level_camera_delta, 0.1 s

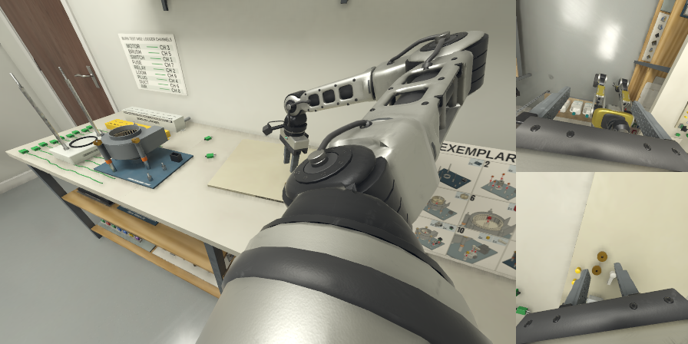R 111 373 521, 0 100 0, -29 0 96, 44. L -304 49 -131, 0 100 0, 40 0 91, 110. Base. Head -66 38. Camera 492, 0 62 79, 100 0 0

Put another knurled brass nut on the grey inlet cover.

R501540501500501500500 L500500500 B500500500 E500500
